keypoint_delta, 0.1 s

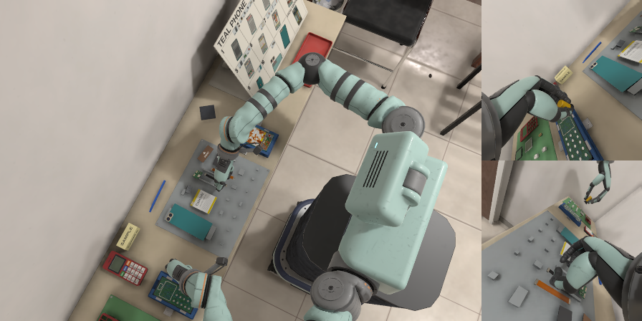R -51 1224 306, 3 99 -10, -50 -7 -86, 5, tips 15 26 90, 15 52 91, 5 37 62. L -161 1137 39, 0 100 1, 90 0 -43, 5, tips 12 -30 104, 21 -48 105, 5 -48 105. Base. Camera 1257, 0 96 29, 100 0 0

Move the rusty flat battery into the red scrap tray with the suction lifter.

R516485533490501497496501506t501507497i501494497m500500498 L500500500496500502504500498t503482493i497513495m500507497 B500500500
